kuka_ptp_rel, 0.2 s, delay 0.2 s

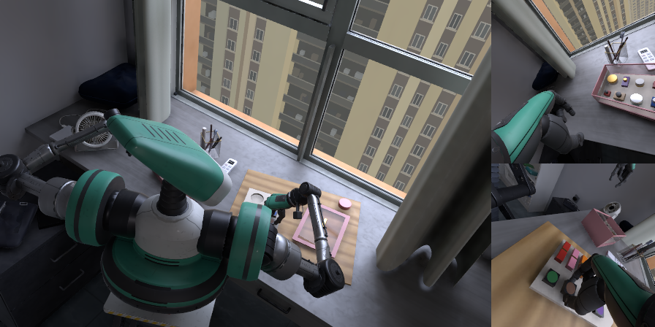R joints 18 49 -14 99 86 -82 -68, 431 -264 835, 2 2 -100, 11 99 2, 13, tips 15 25 124, 15 62 126, 6 45 65, -10 41 59, -22 41 53. L joints 49 76 -34 130 58 -84 56, 453 282 1030, 0 -1 -100, -99 -17 0, 23, tips 15 -21 124, 15 -73 126, 7 -44 74, -10 -40 66, -22 -39 60. Torso joints 269. Base. Camera -625 -201 2046, 74 5 -67, 18 -98 13

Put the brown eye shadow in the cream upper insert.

R: GRIP(18.2)
R: SET_thumb({thumb_x -0.3, thumb_y -2.6, thumb_z 0.1})
R: SET_index({index_x -0.5, index_y 2.4, index_z 0.2})
L: GRIP(23.6)
